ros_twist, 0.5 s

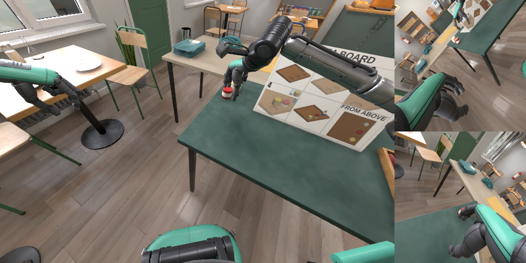R 579 -212 140, 1 1 -100, 100 -3 1, 71, tips 15 4 124, 24 90 125, 6 90 125, -10 40 66, -22 39 60. L 512 306 162, 0 1 -100, -50 87 1, 30, tips 15 -24 124, 24 -69 125, 6 -69 125, -10 -41 66, -21 -39 60. Base. Camera 171 -13 420, 62 -12 -77, -15 -99 3

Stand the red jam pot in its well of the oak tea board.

right_twist: {linear: {x: 0.147, y: -0.051, z: -0.035}, angular: {x: 0.00, y: 0.00, z: 0.00}}
right_gripper: {position: 0.071}
right_thumb: {thumb_x: 0.000, thumb_y: 0.000, thumb_z: 0.000}
right_index: {index_x: 0.000, index_y: 0.000, index_z: 0.000}
right_middle: {middle_x: 0.000, middle_y: 0.000, middle_z: 0.000}
right_ring: {ring_x: 0.000, ring_y: 0.000, ring_z: 0.000}
right_little: {little_x: 0.000, little_y: 0.000, little_z: 0.000}
left_twist: {linear: {x: 0.000, y: 0.000, z: 0.000}, angular: {x: 0.00, y: 0.00, z: 0.00}}
left_gripper: {position: 0.031}
left_thumb: {thumb_x: 0.000, thumb_y: 0.000, thumb_z: 0.000}
left_index: {index_x: 0.000, index_y: 0.000, index_z: 0.000}
left_middle: {middle_x: 0.000, middle_y: 0.000, middle_z: 0.000}
left_ring: {ring_x: 0.000, ring_y: 0.000, ring_z: 0.000}
left_little: {little_x: 0.000, little_y: 0.000, little_z: 0.000}
cmd_vel: {linear: {x: 0.000, y: 0.000}, angular: {z: 0.000}}
